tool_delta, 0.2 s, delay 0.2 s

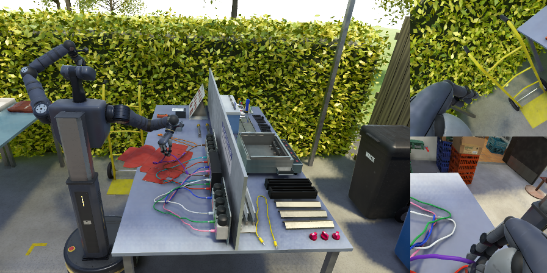R -198 872 1464, 22 95 -21, -70 0 -72, 0, tips 15 39 125, 25 51 125, 5 52 126, -10 43 56, -22 42 51. L -888 493 1975, 0 100 0, 6 0 -100, 96, tips 15 12 123, 21 -106 124, 4 -106 125, -13 -107 122, -28 -104 102. Base. Camera 1081, 2 45 89, 100 -4 0

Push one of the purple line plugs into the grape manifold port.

R500500500t502523491i497490496m500488493r500500500l500500500 L500500500 B500500500
